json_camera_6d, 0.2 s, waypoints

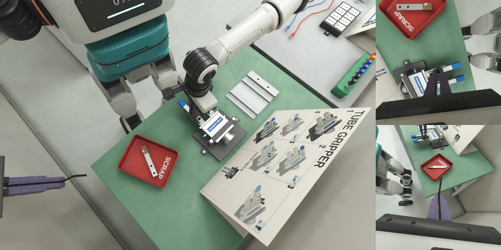R -342 153 532, 53 15 83, 25 91 -32, 4. L 22 -43 695, -2 35 94, -56 -78 28, 8. Base. Camera 703, 3 -34 -94
{"right": {"position": [-0.342, 0.153, 0.532], "rotation": [0.809, -0.382, -0.447, 0.252, 0.912, -0.324], "gripper": 0.004}, "left": {"position": [0.022, -0.043, 0.695], "rotation": [-0.831, 0.515, -0.211, -0.556, -0.784, 0.276], "gripper": 0.008}, "base": [0.000, 0.000, 0.000]}

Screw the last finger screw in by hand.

{"right": {"position": [-0.342, 0.153, 0.533], "rotation": [0.809, -0.382, -0.447, 0.252, 0.912, -0.324], "gripper": 0.000}, "left": {"position": [0.022, -0.043, 0.695], "rotation": [-0.991, 0.112, -0.068, -0.128, -0.931, 0.341], "gripper": 0.000}, "base": [0.000, 0.000, 0.000]}
